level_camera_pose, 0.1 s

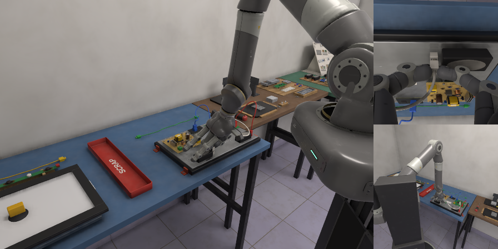R 121 584 917, -22 95 21, -79 -5 -61, 6, tips 0 -18 158, 30 126 155, 0 12 160, -30 123 158. Base. Camera 1447, 1 46 89, 100 -3 0
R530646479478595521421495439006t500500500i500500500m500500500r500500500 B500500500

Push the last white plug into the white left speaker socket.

R530647479478595521421495438000t500520487m500469478r500502497
